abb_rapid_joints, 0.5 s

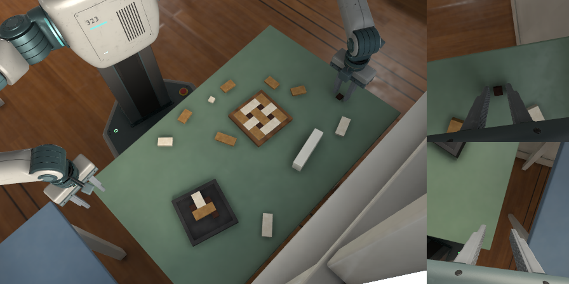R joints 101 63 -102 129 -88 85 -133, 464 -317 111, 0 0 -100, 32 -95 0, 51. L joints 98 68 -114 90 93 -73 -58, 577 538 23, 0 0 -100, 98 18 0, 34. Torso joints 608. Base. Camera 951 -109 1096, -40 16 -90, 54 84 -8
T_ROB_R: MoveAbsJ [101.0,63.2,-102.2,129.0,-88.1,85.0,-133.2], vmax, fine, tool0;
T_ROB_R: g_MoveTo 51.4;
T_ROB_L: MoveAbsJ [98.4,67.7,-114.1,90.1,93.0,-73.4,-58.3], vmax, fine, tool0;
T_ROB_L: g_MoveTo 34.4;
Set_torso [607.6];
Set_base [0.0,0.0,0.0];

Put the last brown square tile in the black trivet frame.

T_ROB_L: MoveAbsJ [97.6,67.6,-114.2,90.0,92.7,-72.6,-58.3], vmax, fine, tool0;
